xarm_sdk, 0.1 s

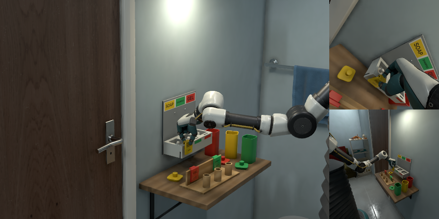R 598 -359 138, -4 -30 -95, 86 -49 12, 4, tips 15 33 123, 16 60 125, 6 45 62, -10 43 56, -22 42 51. Base. Camera 523 1442 753, 9 -96 -26, -100 -9 1
arm.set_servo_cartesian([598.2, -358.7, 137.9, 172.6, 16.1, 58.2])
arm.set_gripper_position(39)
arm.move_thumb(15.4, 33.3, 123.5)
arm.move_index(15.6, 60.5, 124.8)
arm.move_middle(6.3, 44.9, 62.5)
arm.move_ring(-10.0, 43.2, 55.7)
arm.move_little(-21.7, 41.8, 51.1)
base.move(0.0, 0.0, 0.0)

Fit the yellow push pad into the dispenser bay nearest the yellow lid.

arm.set_servo_cartesian([598.0, -359.0, 135.1, 172.8, 16.0, 58.3])
arm.set_gripper_position(0)
arm.move_thumb(17.9, 55.3, 114.0)
arm.move_index(20.1, 38.4, 114.3)
arm.move_middle(6.2, 44.9, 62.4)
arm.move_ring(-10.1, 43.5, 55.4)
arm.move_little(-21.3, 41.8, 51.2)
base.move(0.1, -0.1, 0.0)
